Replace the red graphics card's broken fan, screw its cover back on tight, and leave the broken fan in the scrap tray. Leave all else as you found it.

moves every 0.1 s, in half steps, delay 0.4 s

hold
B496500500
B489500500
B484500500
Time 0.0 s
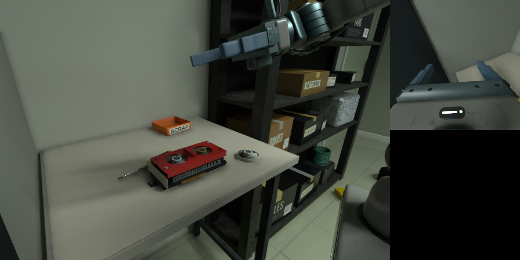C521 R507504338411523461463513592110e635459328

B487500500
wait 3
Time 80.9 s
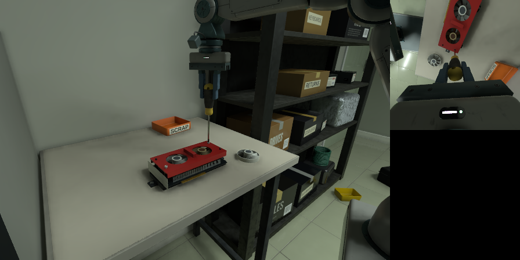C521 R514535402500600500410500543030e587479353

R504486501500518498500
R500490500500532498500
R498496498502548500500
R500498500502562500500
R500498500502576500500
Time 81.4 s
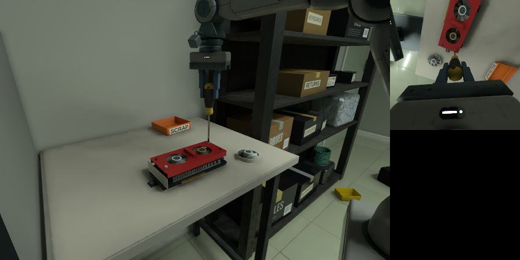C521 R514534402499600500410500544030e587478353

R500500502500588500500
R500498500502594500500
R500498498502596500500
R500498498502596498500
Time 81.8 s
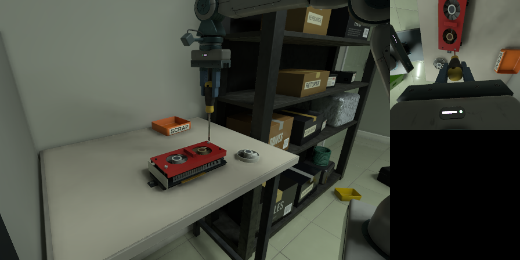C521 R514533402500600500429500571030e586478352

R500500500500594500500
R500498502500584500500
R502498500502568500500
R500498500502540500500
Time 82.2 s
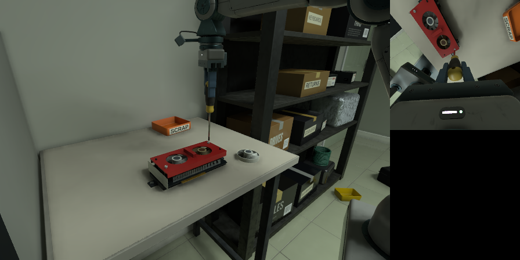C521 R514533402500600500487500599030e585479350

R500498500500516500500
hold
R500500500
hold
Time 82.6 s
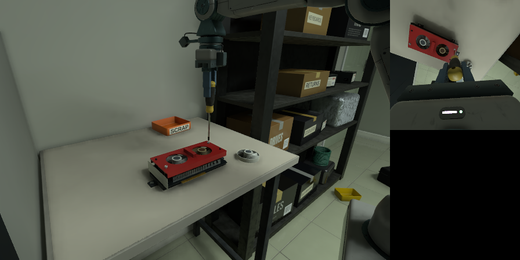C521 R514533402500600500546500589030e583479348

R502502500
R502506500
R500510500
R500512498500498500500
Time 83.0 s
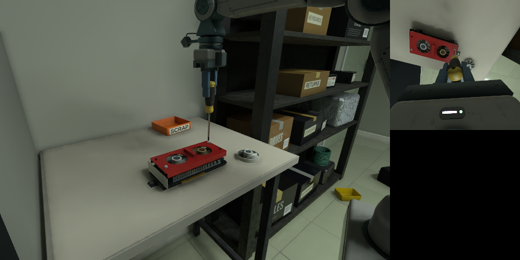C521 R514533402500600500552500585030e583479348

R500510498500484500500
R500506498500468500500
R498506500498448498500
R500506500498430498500
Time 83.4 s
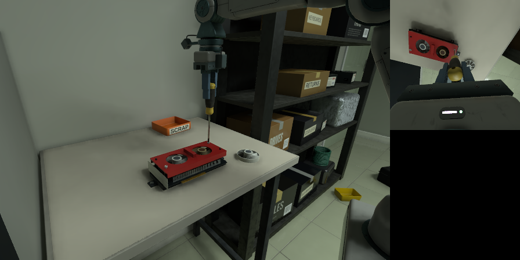C521 R514534402500600500552500586030e583479348

R500506500498410500500
R502506500498396500500
R500506500498390500500
R500506500498390500500
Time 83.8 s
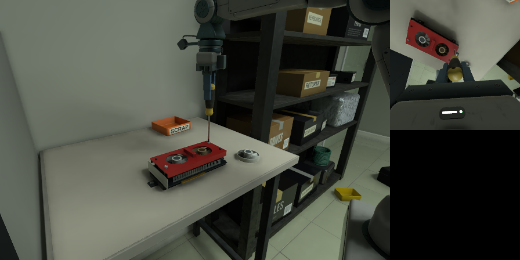C521 R514535401500600501533499594030e584479348

R500506500498388498500
R500506500498388498500
R500506502498388498500
R502506502498390500500
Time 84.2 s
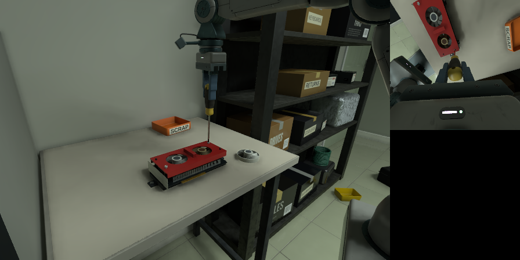C521 R514534401499600501455499589030e585478350

R502506502498390500500
R502506500498388500500
R500506500498388498500
R500506502498388498500
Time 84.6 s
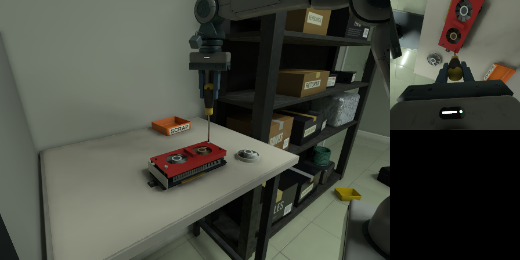C521 R514534401500600501405499531030e587478352

R500506502498388500500
R500506502500390500500
R500506500500390500500
R500506502500388500500
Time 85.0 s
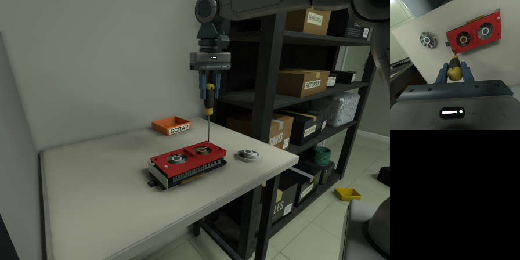C521 R514534401499600500411500454030e588478354

R500506502498388500500
R500506502498388500500
R500506502500388500500
R500506502500388502500
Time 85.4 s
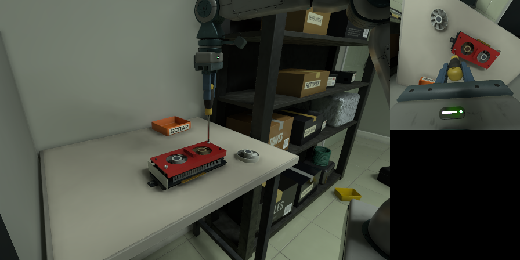C521 R514534401500600500470500405030e589478357

R500506502498390502500
R500506502498390502500
R500506500498388502500
R500506500500388502500
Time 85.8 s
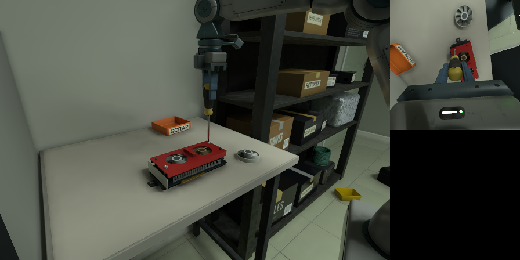C521 R514534401500600500548500412030e591479359

R498506500498388500500
R498506500498388500500
R500506500498388500500
R500506500498392502500
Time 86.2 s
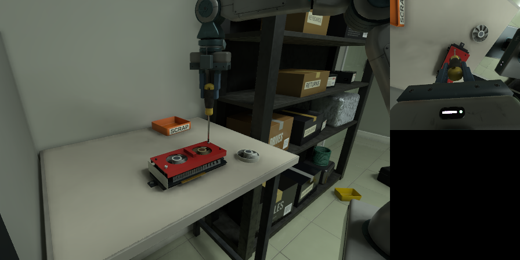C521 R514534401500600500596500472030e592479361

R500506502498402500500
R500506502498416500500
R500506500498438500500
R500508500498456500500e514512534
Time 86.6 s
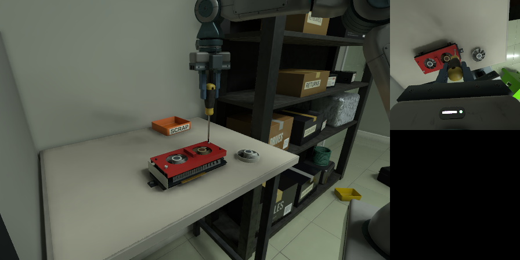C521 R514534401500600501587499549030e593480364

R500506502498472500500e518516544
hold
hold
hold
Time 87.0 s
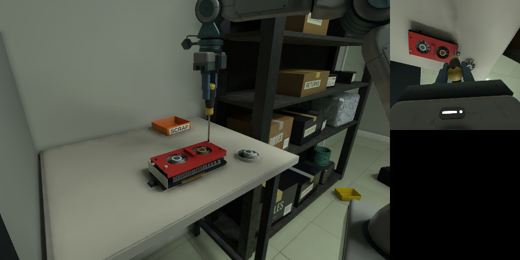C521 R514534401500600501550499586030e595480367

R500498500500502500500
R502490502500506500500
R502488500500518500500
R500490498500532500500
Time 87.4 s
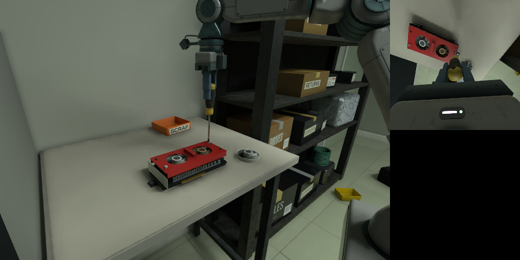C521 R514535402500600500543500590030e597482372

R498496498500552500500
R500498500500570498500
R500498500502590498500
R500498500502604500500
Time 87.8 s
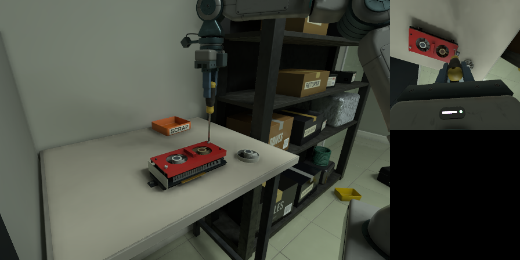C521 R514533402500600500551500586030e597482371

R500498500502610500500
R502498500502612500500
R500500500500612498500
R500500500500612498500
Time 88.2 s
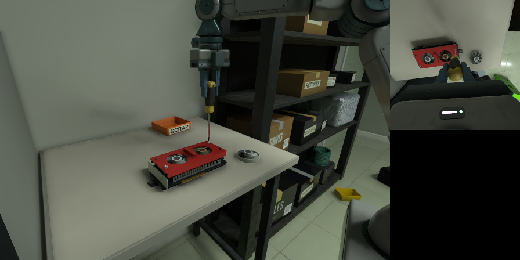C521 R514533402500600500588500547030e595481369

R500498500502612498500
R500498500502612498500
R502498500502612500500
R500500502502612500500
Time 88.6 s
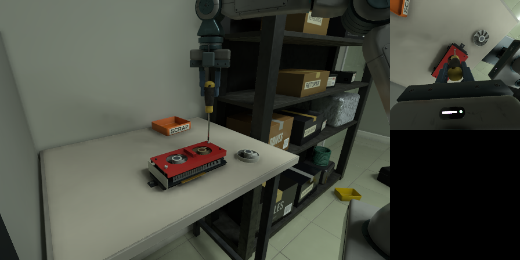C521 R514533401500600500595500468030e594480365

R500500500502612500500
R500500500500612500500
R502498500500612500500
R500498500502612498500
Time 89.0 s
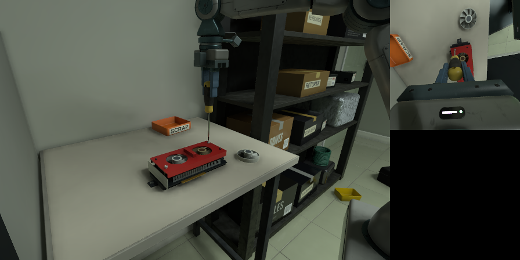C521 R514533402500600500543500409030e592479362

R500498498502612498500e495500495
R500500500500612500500
R502498502500612500500
R500498500502612500500
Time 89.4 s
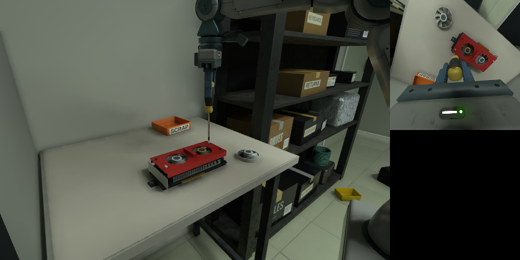C521 R514533402500600500464500407030e591479359

R498500498502612498500
R500500500502612500500
R500500502502612500500
R502498500502612500500
